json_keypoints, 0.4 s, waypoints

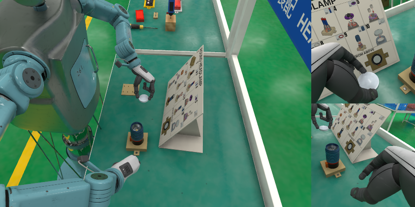R 301 -308 182, -27 39 -88, 83 56 0, 12, tips 16 28 124, 15 66 125, 6 43 74. L 342 57 135, -7 -47 -88, -99 15 0, 24, tips 15 -18 124, 15 -72 125, 6 -44 63. Base. Camera 414 -670 904, -2 67 -75, 100 4 1
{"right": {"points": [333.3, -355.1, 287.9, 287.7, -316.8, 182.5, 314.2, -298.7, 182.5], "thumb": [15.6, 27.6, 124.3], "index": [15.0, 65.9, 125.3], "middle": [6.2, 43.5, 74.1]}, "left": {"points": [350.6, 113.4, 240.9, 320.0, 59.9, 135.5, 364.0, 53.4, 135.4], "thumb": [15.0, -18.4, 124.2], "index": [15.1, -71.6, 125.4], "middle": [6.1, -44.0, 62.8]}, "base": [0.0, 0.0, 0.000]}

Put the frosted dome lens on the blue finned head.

{"right": {"points": [333.4, -355.2, 287.9, 288.1, -316.6, 182.6, 314.2, -298.8, 182.6], "thumb": [15.8, 27.6, 123.9], "index": [14.7, 65.7, 125.2], "middle": [6.6, 44.0, 74.3]}, "left": {"points": [366.1, 14.5, 264.3, 331.1, -34.1, 159.2, 358.6, -44.8, 159.2], "thumb": [16.2, -29.8, 122.4], "index": [16.3, -61.0, 123.5], "middle": [6.1, -44.1, 62.7]}}
